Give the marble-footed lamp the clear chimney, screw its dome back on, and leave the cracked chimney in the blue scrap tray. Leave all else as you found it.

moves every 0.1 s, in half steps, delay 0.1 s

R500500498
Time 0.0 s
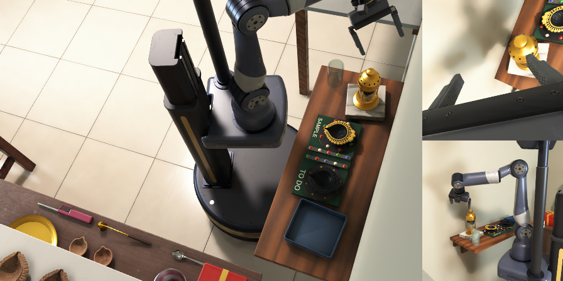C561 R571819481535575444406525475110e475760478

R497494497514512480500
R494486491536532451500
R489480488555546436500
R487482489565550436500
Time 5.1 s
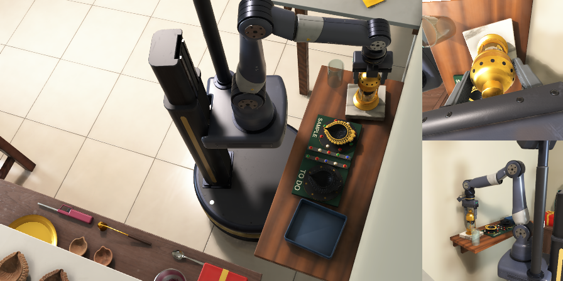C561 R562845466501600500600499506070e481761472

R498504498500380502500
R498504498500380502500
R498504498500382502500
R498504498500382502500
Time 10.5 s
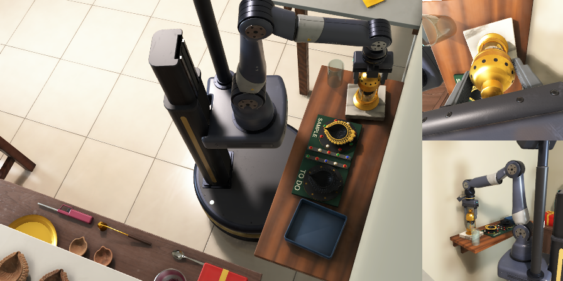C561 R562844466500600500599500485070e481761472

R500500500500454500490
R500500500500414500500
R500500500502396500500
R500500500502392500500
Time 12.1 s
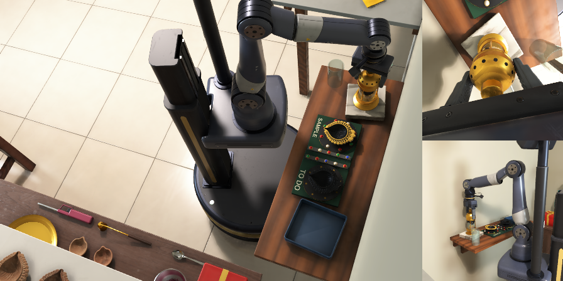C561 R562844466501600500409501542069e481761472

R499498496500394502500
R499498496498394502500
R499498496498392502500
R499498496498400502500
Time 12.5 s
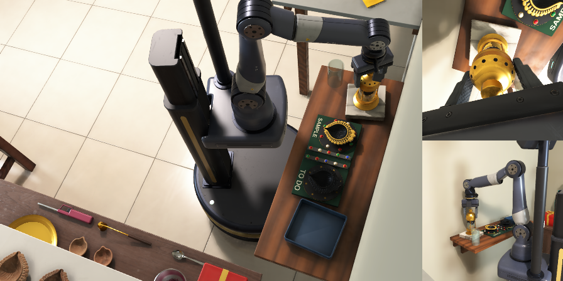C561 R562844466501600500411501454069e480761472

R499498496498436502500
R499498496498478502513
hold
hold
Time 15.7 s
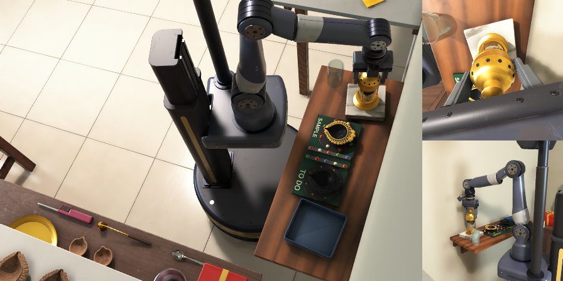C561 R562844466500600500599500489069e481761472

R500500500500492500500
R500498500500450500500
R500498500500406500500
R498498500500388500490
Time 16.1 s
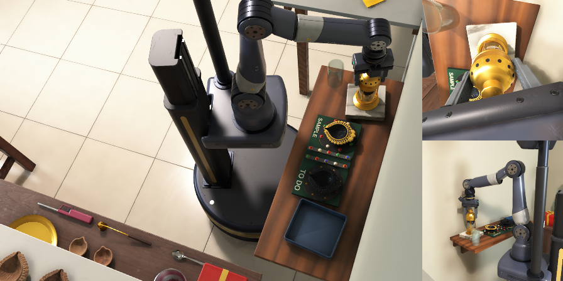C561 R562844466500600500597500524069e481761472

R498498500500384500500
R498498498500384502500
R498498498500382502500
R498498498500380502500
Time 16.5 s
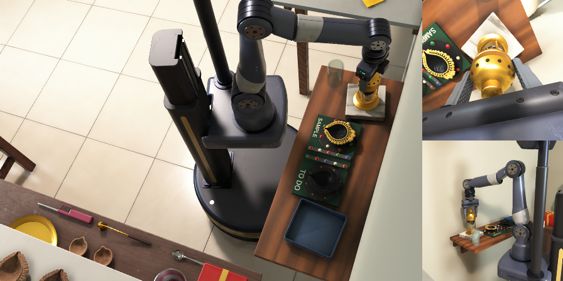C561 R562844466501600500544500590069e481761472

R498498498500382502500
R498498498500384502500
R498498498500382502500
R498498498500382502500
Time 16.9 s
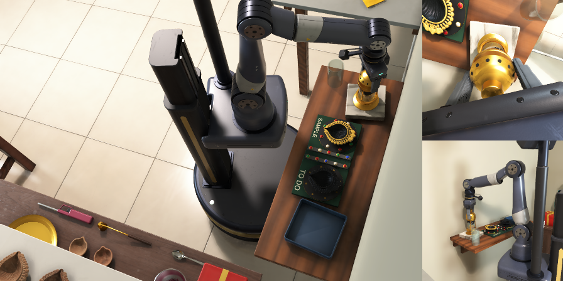C561 R562844466501600500458500591069e481761472

R498498498500382502500
R498498498498382502500
R497498497498382502500
R497498497498382502500
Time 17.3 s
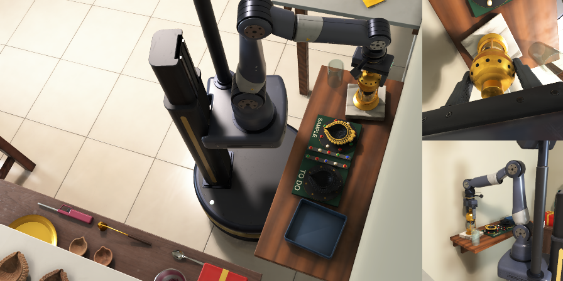C561 R562844466501600501403501525069e481761472

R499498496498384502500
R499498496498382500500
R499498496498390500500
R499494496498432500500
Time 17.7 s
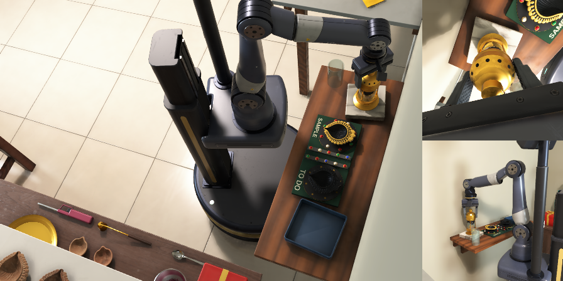C561 R562844466500600501413501451069e481761472

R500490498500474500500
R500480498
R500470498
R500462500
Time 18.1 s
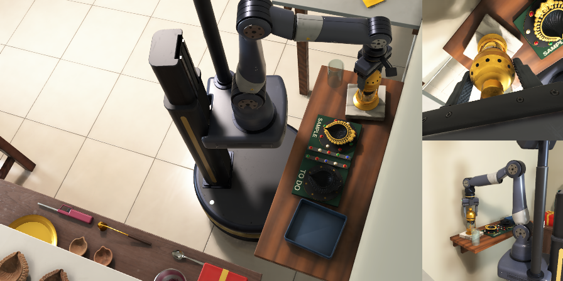C561 R562840465500600500425500434070e480760472

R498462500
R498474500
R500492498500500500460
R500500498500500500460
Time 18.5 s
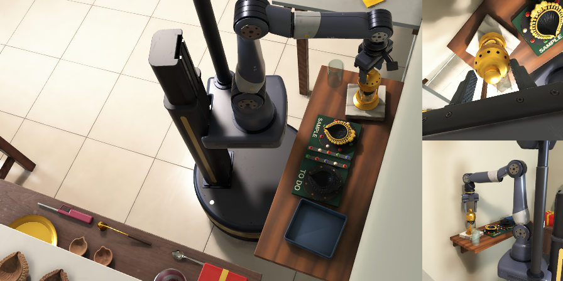C561 R562834466500600500425501434058e479760472

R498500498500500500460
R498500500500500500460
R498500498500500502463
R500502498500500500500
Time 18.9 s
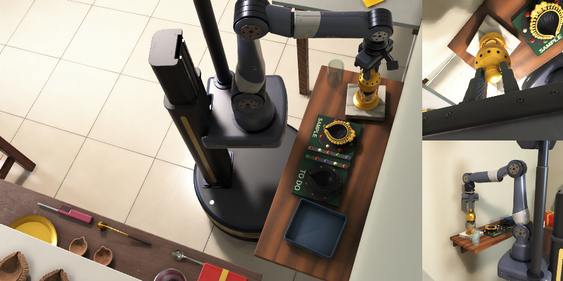C561 R562834466500600500425500434025e479760472

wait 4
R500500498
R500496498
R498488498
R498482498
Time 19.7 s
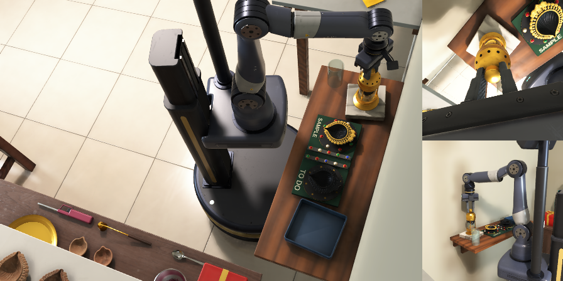C561 R562834466500600500425500434025e478760473

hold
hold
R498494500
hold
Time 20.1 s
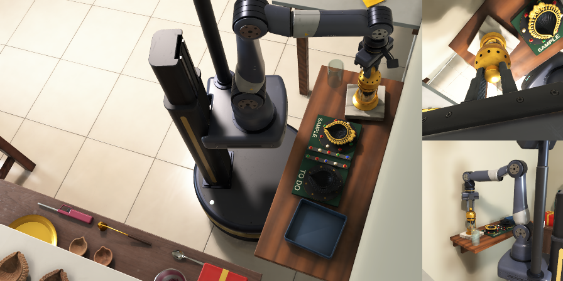C561 R562831466501600500425501434025e478760473

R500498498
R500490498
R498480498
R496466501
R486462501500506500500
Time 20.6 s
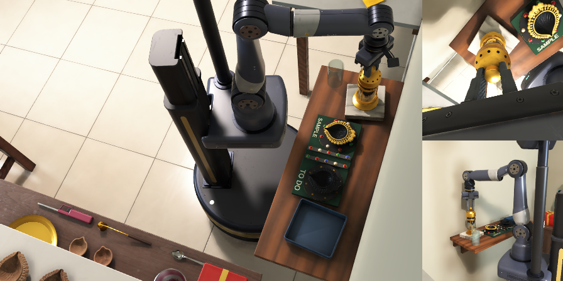C561 R562830466501600500425500434025e478760473

R450474505500522500500
R410494510500538500500
R391512515500550500500
R391530515500556502500
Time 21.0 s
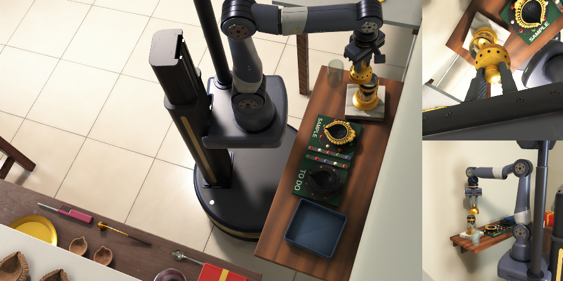C561 R548825467501600500413501451025e461759474

R412564512500562502500
R438594508500566502500
R464610504500562502500
R478616503500556500500
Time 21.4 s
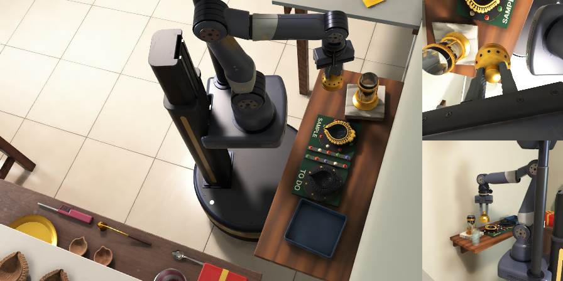C561 R533838469500600500401500489025e450761475

R486606501500548500500
R488592501500540500500
R492564500500526500500
R496540501500512498500
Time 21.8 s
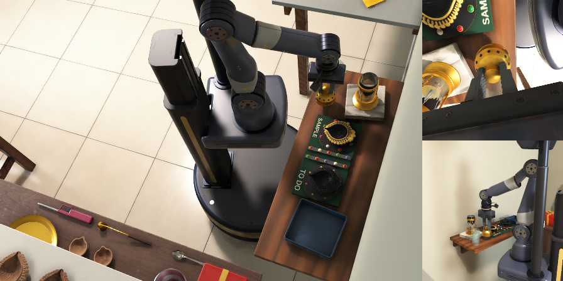C561 R529861470500600500404500526025e456760474

R500526500
R498522498
R498512498
R500504500
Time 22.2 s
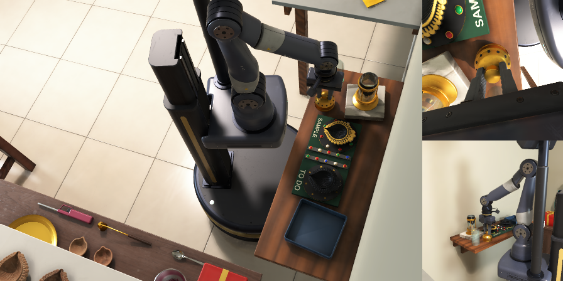C561 R528869470500600500405500532025e460759474

hold
hold
R500506500500500500517
hold
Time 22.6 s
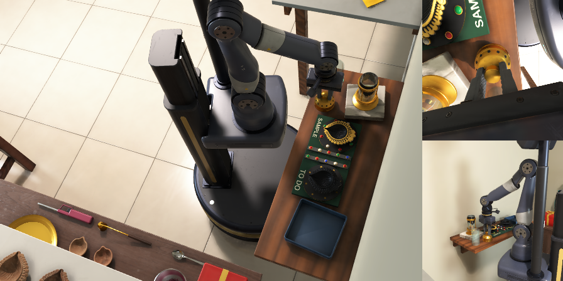C561 R528869470500600500405500532029e461759474

hold
hold
R500482498500508500540
R502450498500520500540
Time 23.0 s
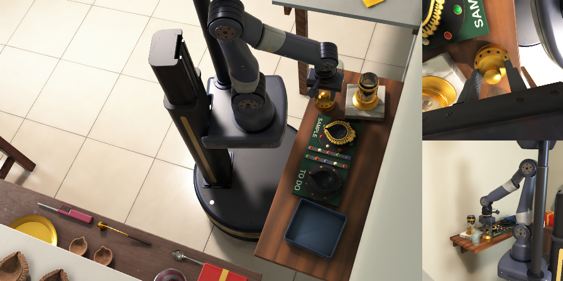C561 R528868470500600500406500534051e460760474

R512422497502538491535
R528410496503558479500
R545406492507576466500
R561410488512586452500
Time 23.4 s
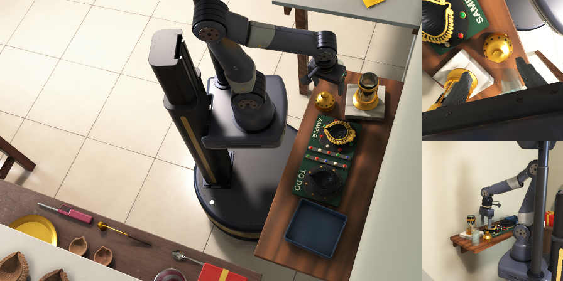C561 R532852469511599500422509562082e450761475

R569418488520588444500
R569428488528586442500
R565446489533578445500
R559468491534562451500
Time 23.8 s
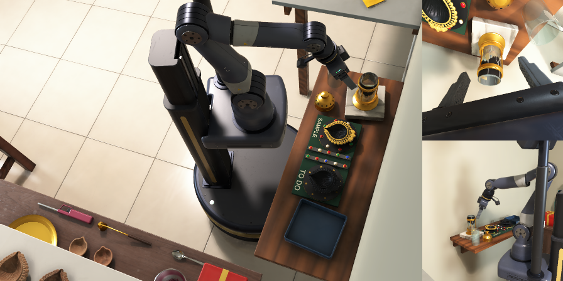C561 R548834467552585496489511599086e436764476

R546484494525542466500
R521496495513518485500
R506500499503504495500
hold
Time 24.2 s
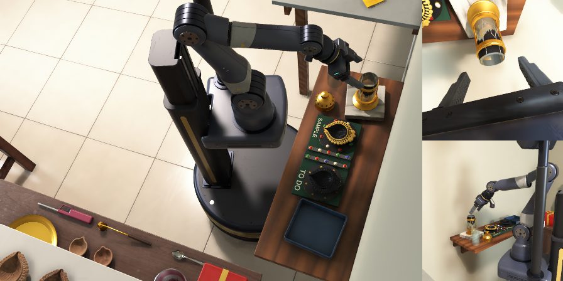C561 R554832466564576495509499600086e436764477

hold
hold
R516520498500500500482
R532540497
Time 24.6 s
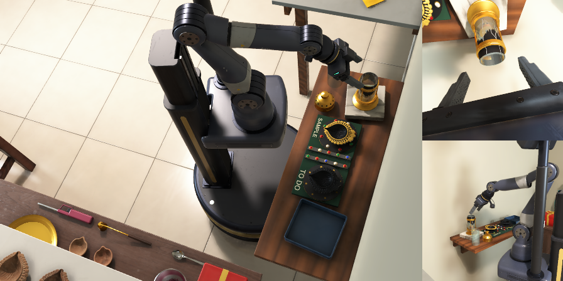C561 R555833466565576495509500600080e437764476

R534542496
R526530496
R520522498500498500500
R518520498
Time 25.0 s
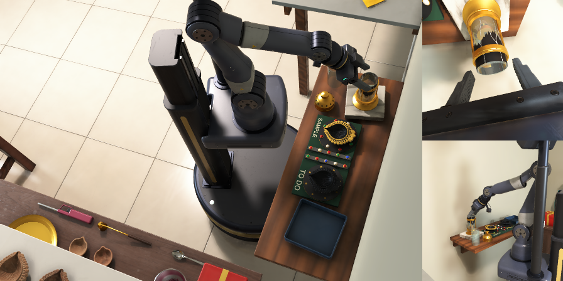C561 R561840466564576495509500600068e446762475

R510510498500500500500
hold
R500500500
R500500500500500500483
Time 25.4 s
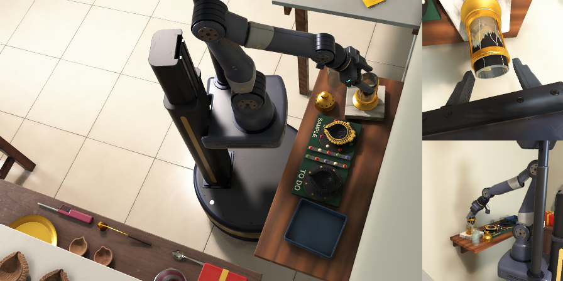C561 R563842465564576495508500600068e450761475

hold
hold
hold
hold
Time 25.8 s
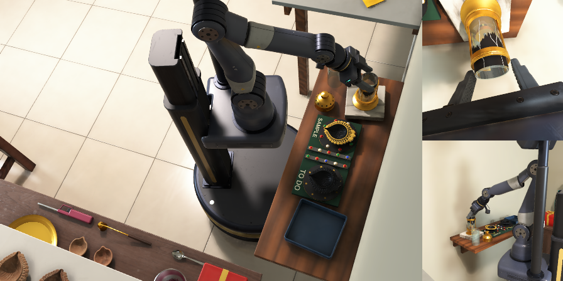C561 R563842465564577495508500600062e450761475

hold
R500500498500502500506
hold
hold
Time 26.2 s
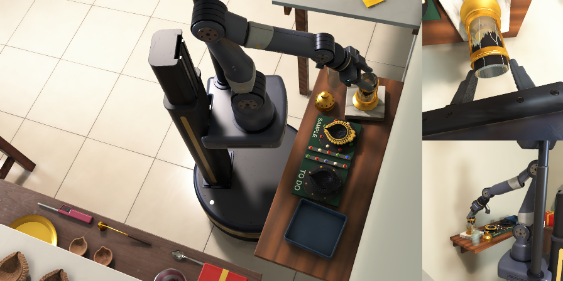C561 R563842465564576495508500600066e449761475

hold
hold
R500496500
R500494500500500500484
hold
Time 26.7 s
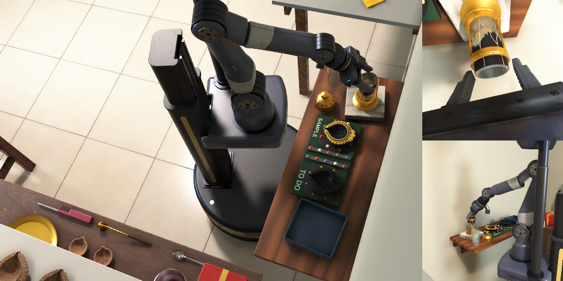C561 R563842465564576495509500600066e449761475

hold
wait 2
R500500498500500500497
hold
hold
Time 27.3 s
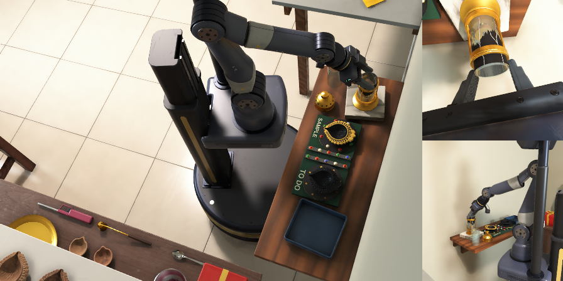C561 R563842465564576495509500600053e449761475

hold
R500470500
R500440500
R500422498
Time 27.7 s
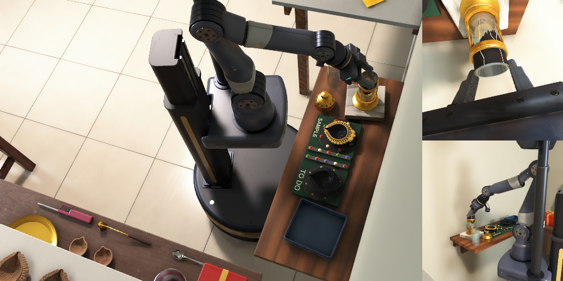C561 R563837465564576495509500600053e448761475

R500416498
R502418498
R502430500
R500458500
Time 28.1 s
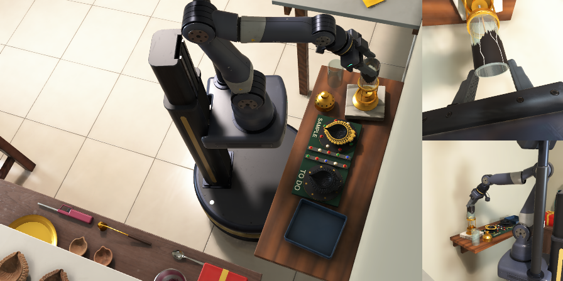C561 R563820465564577495508500600053e442762476

R500484500
hold
hold
R494500464500510500500
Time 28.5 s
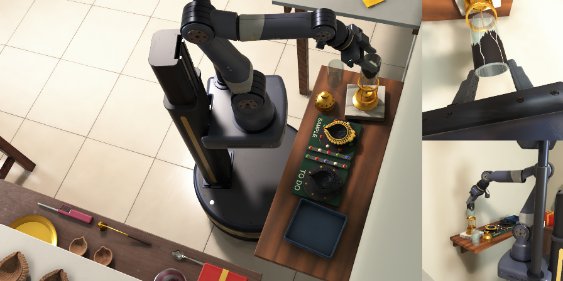C561 R563817465564577495508500600053e442762476

R486502427500520500500
R477502399500530500500
R471502383500536500500
R466504377500538500500
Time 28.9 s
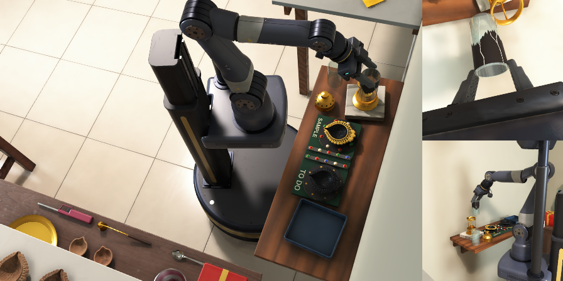C561 R559817446562577482528499596053e442763481

R461508375498538500500
R456510377498538500500
R452512378498538500500
R446514381498538500500
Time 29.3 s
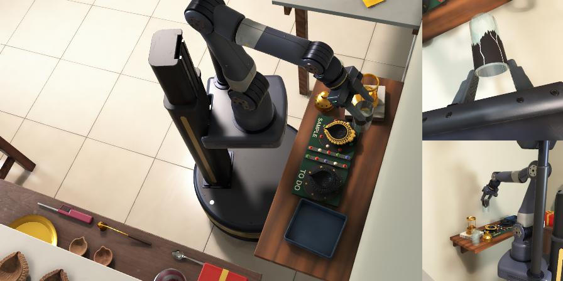C561 R551819423556577468550499586053e446762485

R441518384498538500500
R437520387500536500500
R432522390500534500500
R429522393498534500500
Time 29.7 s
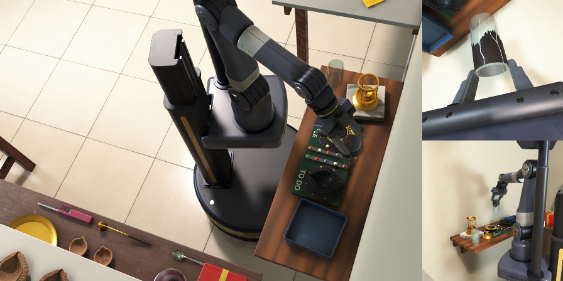C561 R537824395544577453573499568053e456760484

R427524396498534500500
R427530396498532500500
R430538401498530502500
R436554408500526502500
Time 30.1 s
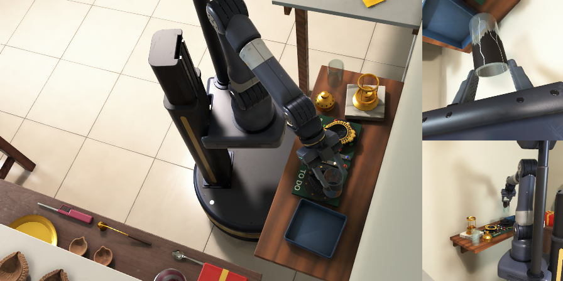C561 R522830373532577444587500549053e464759476

R445570418500522500500
R459584437498516500500
R474588459498510500500
R487568478
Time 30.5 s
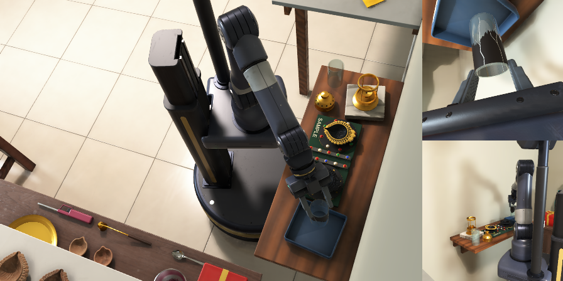C561 R513845360525577441592500539053e469760465

R494546491
R497532497
R500524498500502500500
R500514500
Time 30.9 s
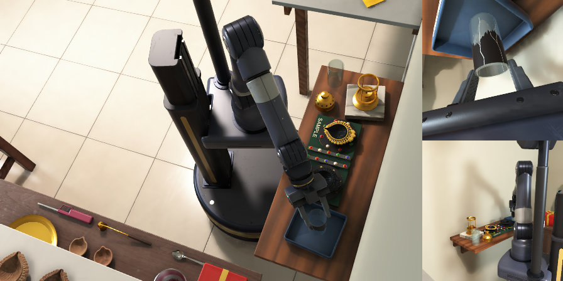C561 R512855357525576440593500537053e472761457

hold
hold
R500508502502500502527
hold
R500506502
